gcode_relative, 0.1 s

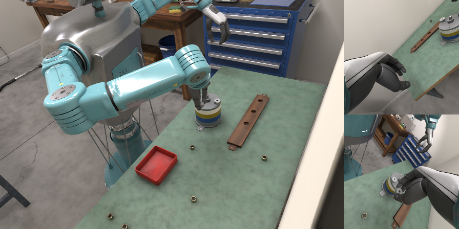R 517 -162 143, 0 0 -100, -11 99 0, 15, tips 15 32 124, 23 62 125, 6 61 125. L 468 225 168, 0 0 -100, -97 25 0, 27, tips 15 -26 125, 23 -68 126, 6 -68 126. Base. Camera 722 -700 606, -38 66 -65, 91 39 -14

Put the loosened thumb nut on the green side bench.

T1 G91 G1 X2.1 Y-17.7 Z-2.1 A0.0 B-0.1 C-7.9 S0.0
T2 G91 G1 X0.0 Y0.0 Z0.0 A0.0 B0.0 C0.0 S27.2
